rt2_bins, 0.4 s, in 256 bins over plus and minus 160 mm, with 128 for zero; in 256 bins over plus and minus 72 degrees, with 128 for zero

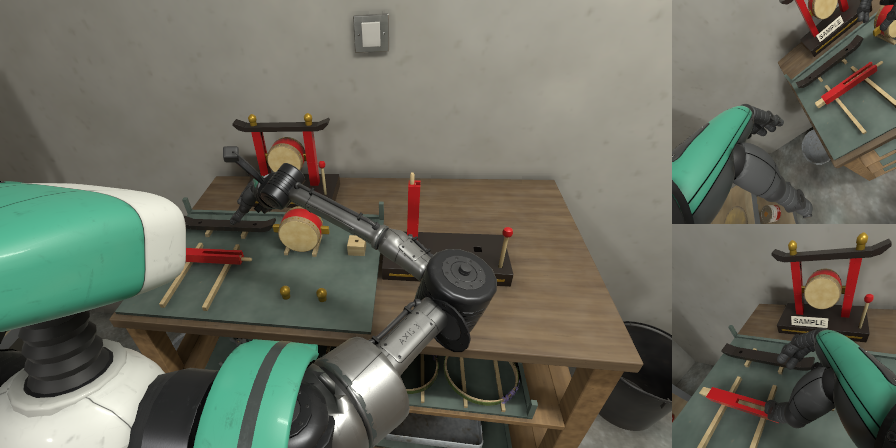R 592 28 941, -1 70 -71, 100 0 -2, 50, tips 15 14 124, 24 79 125, 7 79 125, -10 40 66, -21 39 60. L 379 303 1032, 0 0 -100, -100 0 0, 96, tips 15 12 123, 21 -106 124, 4 -106 125, -12 -107 122, -28 -104 102. Base. Camera -79 -332 1436, 78 17 -61, 15 -98 -9

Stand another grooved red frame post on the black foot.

0 118 160 74 125 128 128 122 128 128 128 128 128 128 128 128 128 128 128 128 128 128 128 128 128 128 128 128 128 0 128 128 128 128 128 128 128 128 128 128 128 128 128 128 128 128 128 128
